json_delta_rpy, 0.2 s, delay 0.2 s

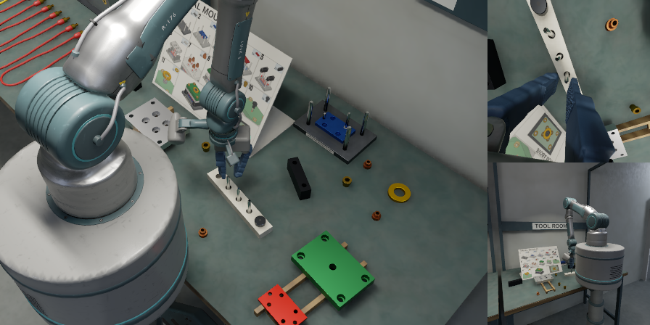R 361 16 92, 0 0 -100, -71 71 0, 19. Base. Camera -175 -593 1156, 43 44 -79, 71 -70 0

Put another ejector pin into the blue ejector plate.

{"arm": {"position": {"x": -0.4, "y": 0.0, "z": -11.5}, "rotation": {"roll": 0.0, "pitch": 0.0, "yaw": 0.2}}}
